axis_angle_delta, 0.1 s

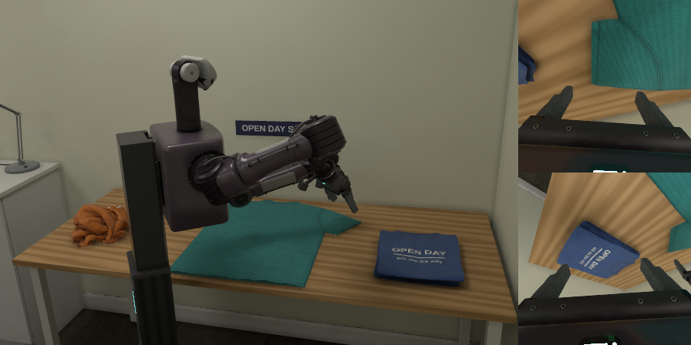R 519 -82 265, 48 3 -88, -10 99 -2, 110. L 680 246 125, 34 14 -93, -39 92 0, 97. Base. Camera -227 -1483 938, 30 89 -33, 94 -33 -5

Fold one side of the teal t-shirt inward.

right position: -1.7 0.3 -2.0; rotation: -0.19 0.49 0.85 6.5; gripper: 9.4
left position: 0.4 0.1 -1.0; rotation: 0.10 0.99 -0.04 0.5; gripper: 8.9
base: 0.0 0.0 0.0
